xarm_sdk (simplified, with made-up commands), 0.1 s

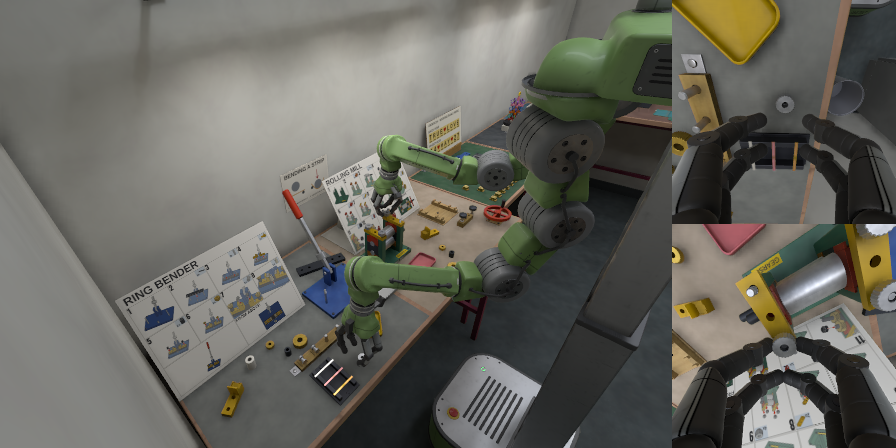R 573 28 165, 15 -7 -99, 45 89 0, 18, tips 18 -16 147, 18 18 147, -18 5 143, -18 -7 143. L 309 477 60, 1 16 -99, -100 0 0, 35, tips 18 26 147, 18 -26 146, -18 -26 147, -18 26 146. Base. Camera -63 849 841, 61 -55 -58, -71 -71 -7
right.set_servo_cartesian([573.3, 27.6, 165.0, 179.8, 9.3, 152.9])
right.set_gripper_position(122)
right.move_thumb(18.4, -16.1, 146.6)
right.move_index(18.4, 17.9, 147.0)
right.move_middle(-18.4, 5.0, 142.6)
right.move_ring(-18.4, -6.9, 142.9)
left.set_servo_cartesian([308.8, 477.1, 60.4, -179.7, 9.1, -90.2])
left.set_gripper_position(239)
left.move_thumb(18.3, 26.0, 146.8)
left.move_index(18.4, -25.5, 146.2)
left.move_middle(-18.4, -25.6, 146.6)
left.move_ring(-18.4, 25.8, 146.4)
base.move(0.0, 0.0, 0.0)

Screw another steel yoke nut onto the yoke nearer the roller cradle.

right.set_servo_cartesian([566.9, 21.6, 163.2, 179.9, 9.3, 125.0])
right.set_gripper_position(19)
right.move_thumb(18.4, -4.1, 141.6)
right.move_index(18.4, -1.4, 139.8)
right.move_middle(-18.4, -1.0, 140.6)
right.move_ring(-18.4, -0.9, 140.9)
left.set_servo_cartesian([309.2, 477.5, 60.3, -179.7, 9.1, -90.2])
left.set_gripper_position(244)
left.move_index(18.4, -25.3, 146.2)
left.move_middle(-18.4, -25.3, 146.3)
left.move_ring(-18.4, 25.0, 146.2)
